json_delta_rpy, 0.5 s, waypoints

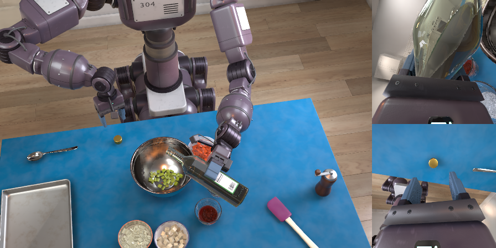R 547 -223 129, 22 1 -97, 37 -92 8, 62. L 867 70 168, 83 -55 -1, -16 -23 -96, 61. Camera 1526 -76 1431, -57 7 -82, 15 99 -2

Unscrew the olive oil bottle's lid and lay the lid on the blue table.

{"right": {"position": {"x": -9.3, "y": -0.3, "z": 34.3}, "rotation": {"roll": 0.1, "pitch": -7.0, "yaw": 0.0}}, "left": {"position": {"x": -0.7, "y": -0.3, "z": 8.5}, "rotation": {"roll": 8.2, "pitch": -6.0, "yaw": -0.3}, "grip": 0.55}}
